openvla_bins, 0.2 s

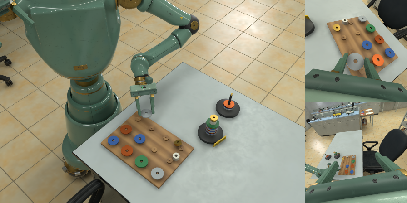R -394 -197 884, 75 66 5, -51 62 -60, 110. L -28 45 1343, 13 99 4, -98 13 -14, 48. Base. Camera 1106, 0 -67 -74

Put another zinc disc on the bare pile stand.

128 128 128 128 128 128 255 163 127 116 128 114 113 88 128 128 128
